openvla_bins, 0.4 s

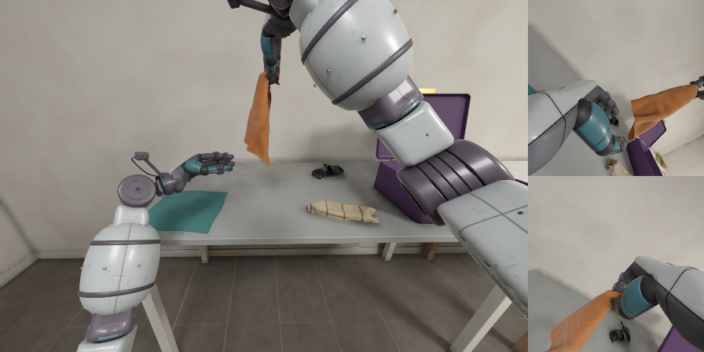R 21 -287 551, 0 63 78, 0 -78 63, 0, tips 23 53 151, 30 71 155, 6 68 152. L -116 -39 602, 100 -7 7, 9 42 -90, 52, tips 21 -22 153, 30 -94 155, 6 -94 155. Base. Head 0 24. Camera 1213, 0 -91 -41

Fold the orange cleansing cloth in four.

128 119 124 130 128 129 0 128 128 128 128 128 128 128 128 128 151 126 132 133 145 86 111 128 128 128 128 128 128 128 128 128 128 128 128 128 128
